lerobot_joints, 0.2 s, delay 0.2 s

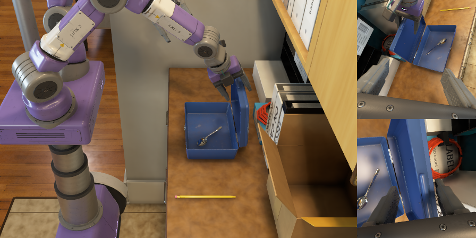R joints -33 45 -36 90 27 24 72, 618 -86 194, 50 16 -85, 86 0 50, 65. L joints -7 -1 -4 131 48 20 46, 435 94 314, 55 -54 -63, -81 -19 -55, 94. Torso joints 337. Camera 413 -1118 926, 1 77 -64, 100 -1 1
{"right_j1.pos": -33.0, "right_j2.pos": 45.0, "right_j3.pos": -36.0, "right_j4.pos": 90.5, "right_j5.pos": 26.7, "right_j6.pos": 23.7, "right_j7.pos": 72.2, "right_grip.pos": 70, "left_j1.pos": -7.2, "left_j2.pos": -0.7, "left_j3.pos": -4.3, "left_j4.pos": 130.7, "left_j5.pos": 48.0, "left_j6.pos": 20.4, "left_j7.pos": 45.9, "left_grip.pos": 100, "t1.pos": 336.8}

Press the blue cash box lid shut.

{"right_j1.pos": -43.6, "right_j2.pos": 37.2, "right_j3.pos": -40.9, "right_j4.pos": 110.1, "right_j5.pos": 25.1, "right_j6.pos": 12.0, "right_j7.pos": 74.4, "right_grip.pos": 66, "left_j1.pos": -10.6, "left_j2.pos": 4.4, "left_j3.pos": -4.5, "left_j4.pos": 128.4, "left_j5.pos": 21.6, "left_j6.pos": 14.5, "left_j7.pos": 61.2, "left_grip.pos": 100, "t1.pos": 336.8}
